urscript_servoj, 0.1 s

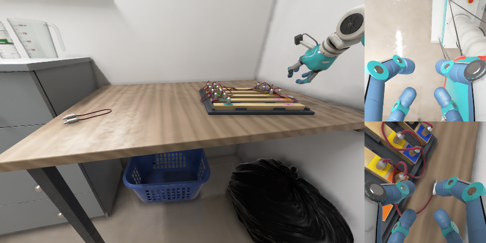R joints 25 50 12 92 30 -78 108, 569 -592 121, 67 -29 -68, -37 -93 3, 34, tips 0 -24 123, 24 0 123, 0 23 123, -24 0 123. L joints 150 92 -112 134 -39 93 18, 232 280 309, -17 0 -99, 70 -71 -12, 34, tips 0 24 123, 24 0 123, 0 -24 123, -24 0 123. Torso joints 366. Base. Head -14 29. Camera 166 -23 204, 85 -22 -48, -25 -97 0
servoj([0.4437, 0.8651, 0.2051, 1.6050, 0.5238, -1.3539, 1.8924]) # right
rq_move(186) # right
set_thumb([0.000, -0.024, 0.123]) # right
set_index([0.024, 0.000, 0.123]) # right
set_middle([0.000, 0.023, 0.123]) # right
set_ring([-0.024, 0.000, 0.123]) # right
servoj([2.6217, 1.6076, -1.9463, 2.3416, -0.6847, 1.6298, 0.3139]) # left
rq_move(186) # left
set_thumb([0.000, 0.024, 0.123]) # left
set_index([0.024, 0.000, 0.123]) # left
set_middle([0.000, -0.024, 0.123]) # left
set_ring([-0.024, 0.000, 0.123]) # left
set_torso([0.366])
set_base([0.000, 0.000, 0.0000])
set_head([-0.2510, 0.4976])

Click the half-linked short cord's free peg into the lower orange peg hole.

servoj([0.4323, 0.9863, 0.1382, 1.5351, 0.6836, -1.2633, 1.5094]) # right
set_index([0.023, 0.000, 0.123]) # right
set_ring([-0.023, 0.000, 0.123]) # right
rq_move(185) # left
set_index([0.024, 0.000, 0.124]) # left
set_middle([0.000, -0.023, 0.123]) # left
set_ring([-0.024, 0.000, 0.124]) # left
